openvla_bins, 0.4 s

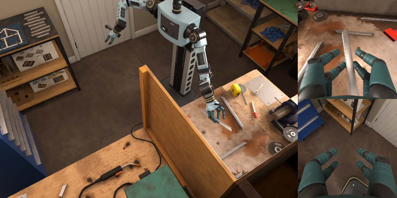R -335 -500 2024, -54 36 76, 25 -79 55, 46, tips 19 -31 131, 19 31 131, -19 31 131, -19 -31 131. L 442 127 1523, 44 86 25, -80 50 -33, 34, tips 19 25 131, 19 -25 131, -19 -10 131, -19 20 136. Base. Camera 1454, -2 -58 -82

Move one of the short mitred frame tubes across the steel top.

128 128 128 128 128 128 103 128 128 128 128 128 128 128 128 128 128 128 128 67 127 134 129 162 173 78 128 128 128 128 128 128 128 128 128 128 128 128 128 128 128
